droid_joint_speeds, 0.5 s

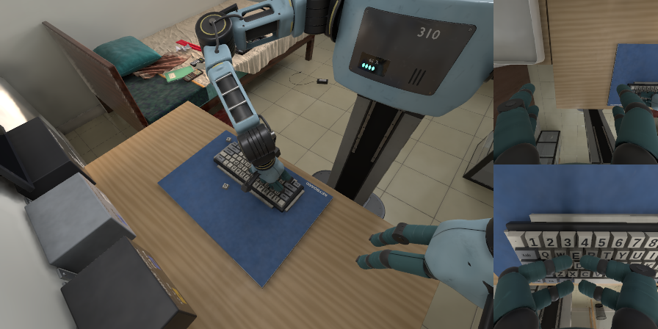R joints 88 37 -110 103 -83 76 -28, 385 -130 34, -26 0 -97, 1 -100 0, 8, tips 19 -12 109, 19 13 109, -19 11 108, -19 -10 108. L joints 113 40 -98 82 -73 99 -48, 524 212 296, 0 0 -100, 0 -100 0, 112, tips 19 66 131, 19 -66 131, -19 -66 131, -19 66 131. Torso joints 687. Base. Camera 682 110 606, -40 -47 -79, -68 73 -9

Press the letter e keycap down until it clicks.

[0.01, 0.00, 0.01, 0.01, 0.01, 0.01, 0.00, 1.00, 0.000, 0.010, -0.004, 0.000, -0.011, -0.003, 0.000, -0.011, -0.004, 0.000, 0.011, -0.004, 0.00, 0.00, 0.00, 0.00, 0.00, 0.00, 0.00, 0.00, 0.000, 0.000, 0.000, 0.000, 0.000, 0.000, 0.000, 0.000, 0.000, 0.000, 0.000, 0.000, 0.000, 0.000, 0.000, 0.000]
